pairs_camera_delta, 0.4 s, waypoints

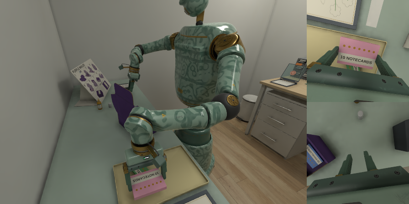R -159 -91 992, -24 90 37, -33 -44 84, 35. L -20 256 470, 8 95 31, -94 17 -29, 104. Base. Camera 1314, -1 -89 -46

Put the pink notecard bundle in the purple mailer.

R: position x=+0 y=+0 z=+0 | L: position x=+41 y=-64 z=+32 rotation rx=+2.4 ry=+22.1 rz=+10.8 grip=-5 | base forward=+0 left=+0 turn_left=+0.0
